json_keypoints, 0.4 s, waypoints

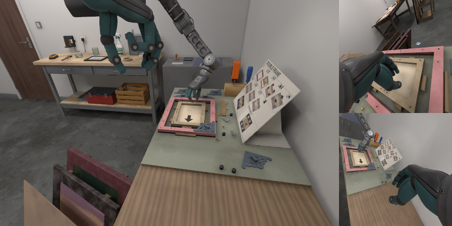R 381 -401 1299, 0 0 -100, 57 82 0, 34, tips 15 22 124, 24 71 125, 6 71 125, -10 40 66. L 291 207 925, 0 0 -100, 51 86 0, 25, tips 15 -27 125, 23 -66 126, 6 -67 126, -10 -40 66. Base. Camera 598 -671 1392, -41 75 -52, 89 45 -5
{"right": {"points": [380.3, -401.1, 1419.1, 365.3, -423.1, 1299.0, 396.3, -378.7, 1299.2], "thumb": [14.7, 21.9, 124.3], "index": [23.9, 71.2, 125.3], "middle": [6.2, 71.1, 125.0], "ring": [-10.0, 40.0, 65.6]}, "left": {"points": [290.9, 207.7, 1045.2, 302.6, 226.4, 925.2, 279.9, 187.9, 925.3], "thumb": [15.2, -26.9, 124.5], "index": [23.4, -66.4, 125.9], "middle": [6.2, -66.8, 125.6], "ring": [-10.1, -40.3, 66.1]}, "base": [0.0, 0.0, 0.000]}

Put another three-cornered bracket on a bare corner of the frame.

{"right": {"points": [380.4, -401.0, 1419.0, 365.4, -423.1, 1299.0, 396.3, -378.8, 1299.1], "thumb": [14.8, 22.0, 124.3], "index": [23.9, 71.1, 125.3], "ring": [-10.0, 39.9, 65.7]}, "left": {"points": [203.1, 330.6, 1041.1, 213.9, 350.1, 921.0, 191.3, 311.0, 921.1], "thumb": [15.3, -26.5, 124.6], "index": [23.5, -66.6, 125.9], "middle": [6.1, -67.0, 125.6], "ring": [-10.1, -40.3, 66.2]}}
